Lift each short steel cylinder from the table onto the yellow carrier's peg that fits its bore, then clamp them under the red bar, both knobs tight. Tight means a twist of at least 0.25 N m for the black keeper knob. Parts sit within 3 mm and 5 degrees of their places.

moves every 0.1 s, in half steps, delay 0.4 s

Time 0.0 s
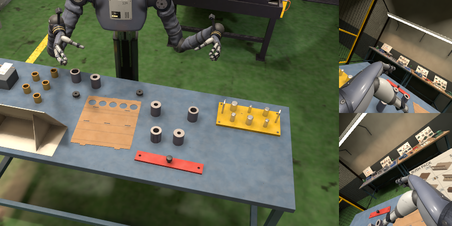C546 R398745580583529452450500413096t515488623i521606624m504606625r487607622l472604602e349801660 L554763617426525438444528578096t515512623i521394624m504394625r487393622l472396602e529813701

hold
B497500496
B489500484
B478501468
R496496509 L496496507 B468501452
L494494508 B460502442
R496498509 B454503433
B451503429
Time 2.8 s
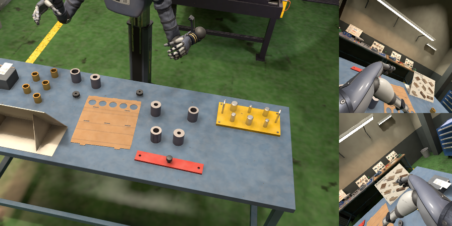C546 R352745656554529421417500444096t515488623i521606624m504606625r487607622l472604602e343801750 L508763621406525477484528595096t515512623i521394624m504394625r487393622l472396602e523813707

R541494500501482479500e483488506
R548494502502480477500e481484507
R553494505505478472500e478482510
R558494508508474467500e474478511
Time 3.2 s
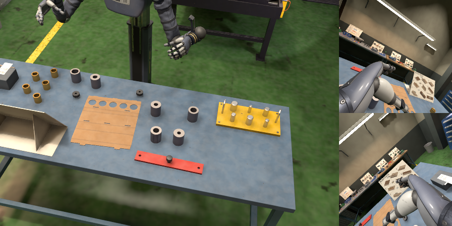C546 R357744655561524425422506438096t515488623i521606624m504606625r487607622l472604602e341800750 L508763621406525477484528595096t515512623i521394624m504394625r487393622l472396602e523813707

R561496511511474462500e472476513
R562496515516472457500e472476511
R561492520521472453500e470472512
R557490523526472448500e469468514
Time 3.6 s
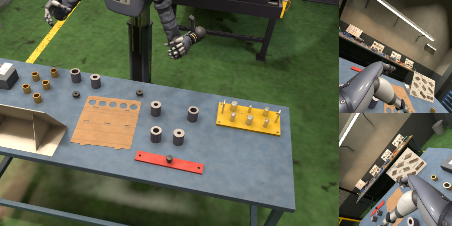C546 R368742656576513436435522427096t515488623i521606624m504606625r487607622l472604602e337797752 L508763621406525477484528595096t515512623i521394624m504394625r487393622l472396602e523813707

R556486525529472445500e469466516
R550482525534474440500e469464514
R541474525538476437500e470462514
R532466521540478432500e470460512
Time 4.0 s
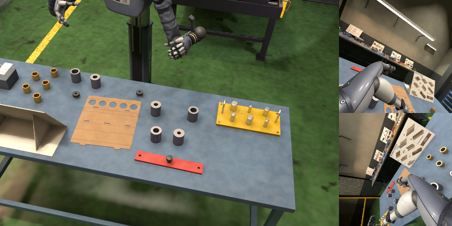C546 R382740660588493453462550422096t515488623i521606624m504606625r487607622l472604602e331792754 L508763621406525477484528595096t515512623i521394624m504394625r487393622l472396602e523813707

R522456515545480427500e471458509
R508450508549482424500e475458506
R496444499550486421500e477458506
R482440488552490419500e476458504
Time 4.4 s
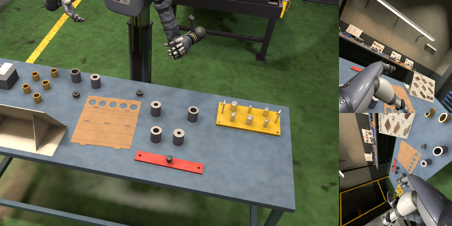C546 R392734666585463464506576436096t515488623i521606624m504606625r487607622l472604602e325784757 L508763621406525477484528595096t515512623i521394624m504394625r487393622l472396602e523813707

R469442477553494416500e478456503
R455448468557496415500e481458505
R443456461558500413500e483458506
R433470455558504413500e484458508
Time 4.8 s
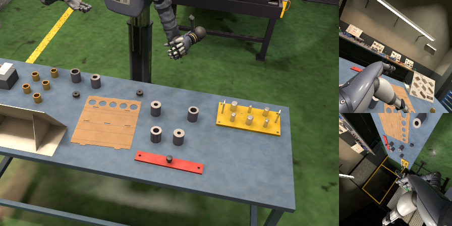C546 R393722666559435453558575469096t515488623i521606624m504606625r487607622l472604602e319775759 L508763621406525477484528595096t515512623i521394624m504394625r487393622l472396602e523813707

R424486451558508413500
R417502451560510412500
R412518454560514412500
R412532462559518415500
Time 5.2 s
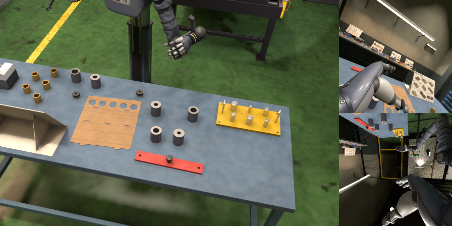C546 R380712658516437424595532494096t515488623i521606624m504606625r487607622l472604602e314765760 L508763621406525477484528595096t515512623i521394624m504394625r487393622l472396602e523813707

R412546471557520415500e492464518
R415556480555524416500
R419566490554526418500
R426572502551528423500e495472522
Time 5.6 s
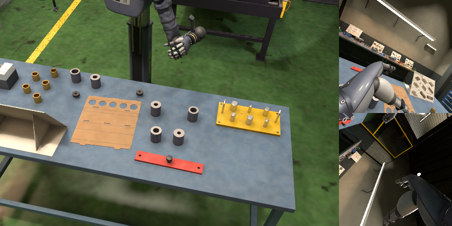C546 R358716646476486404592465482096t515488623i521606624m504606625r487607622l472604602e311753763 L508763621406525477484528595096t515512623i521394624m504394625r487393622l472396602e523813707

R431574513547532426500e497468519
R440572524546534430500e497472519
R451570533543534433500e498476523
R458566539540534438500e499478521
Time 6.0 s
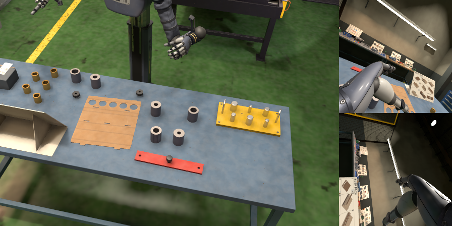C546 R342730643467536413558434451096t515488623i521606624m504606625r487607622l472604602e310749766 L508763621406525477484528595096t515512623i521394624m504394625r487393622l472396602e523813707

R468562543537532443500e501480518
R474556546534532448500e502484514
R481550546534530454500e500484515
R487544545531528459500e500486515
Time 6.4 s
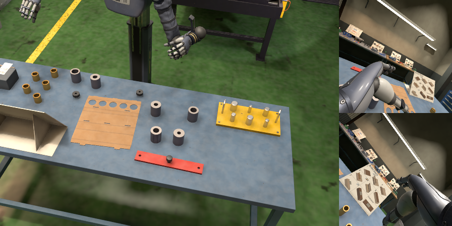C546 R330747650479576439507439421096t515488623i521606624m504606625r487607622l472604602e309743771 L508763621406525477484528595096t515512623i521394624m504394625r487393622l472396602e523813707

R494536543526524463500
R498530540523522467500
R499524535522520474500
R499518529517516479500
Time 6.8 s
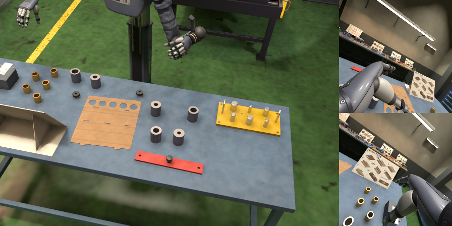C546 R325760660500593464468466412096t515488623i521606624m504606625r487607622l472604602e309739775 L508763621406525477484528595096t515512623i521394624m504394625r487393622l472396602e523813707

R500514523514512484500e498490507
R501510518511508487500
R501506512506506492500
hold
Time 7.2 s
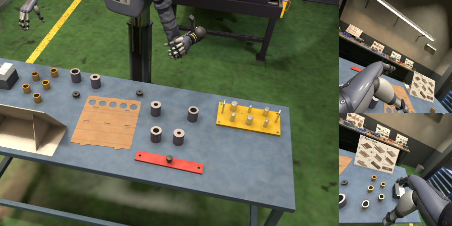C546 R326767669517596478449490415096t515488623i521606624m504606625r487607622l472604602e310738778 L508763621406525477484528595096t515512623i521394624m504394625r487393622l472396602e523813707

R500500502
hold
hold
hold
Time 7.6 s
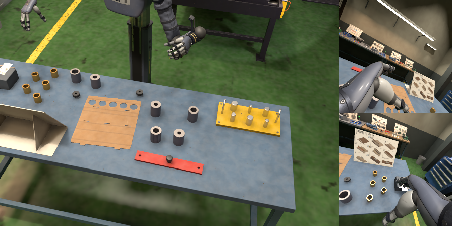C546 R326769673524596483443500418096t515488623i521606624m504606625r487607622l472604602e310737779 L508763621406525477484528595096t515512623i521394624m504394625r487393622l472396602e523813707

Lr500502500
Li501500500m501500500r500520501l501508504
Li502500500r501552487l503537506
Lm502500500r502563458l507561486
Li502500500r502543447l507555457
Lr502516459l505528453
Lr501502485
Lr500500498l500499493
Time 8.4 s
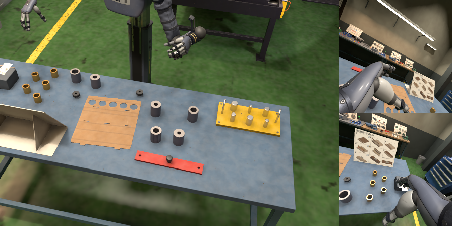C546 R326769673524596483443500418096t515488623i521606624m504606625r487607622l472604602e310737779 L508763621406525477484528595096t515512623i522395624m505394625r488416622l473407607e523813707

Lr500500498l500500498
L498500499r500499497l500500498
L491500496502502501500r500500498l500500498
L480500493503506503500r500500499
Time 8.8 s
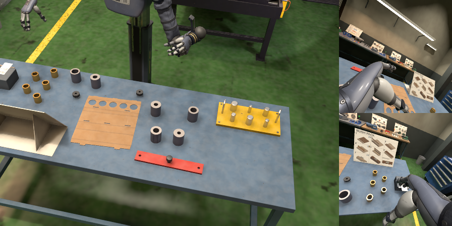C546 R326769673524596483443500418096t515488623i521606624m504606625r487607622l472604602e310737779 L508763621406525477484528595096t515512623i524395624m506394625r490460569l479462563e523813707

L470500489503508505500r500500499
L459500486506510507500e484502479
L447500485508512508500e479502472
L436498483510516508500e478500469
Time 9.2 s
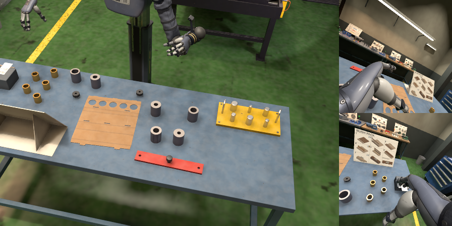C546 R326769673524596483443500418096t515488623i521606624m504606625r487607622l472604602e310737779 L506763620406525478485527595096t515512623i524395624m506394625r490460567l479461560e523813707

L425494482512518507500e479498464
L415492482512520507500e476496461
L405490485514524507500e471494458
L396486487516526506500e467492453
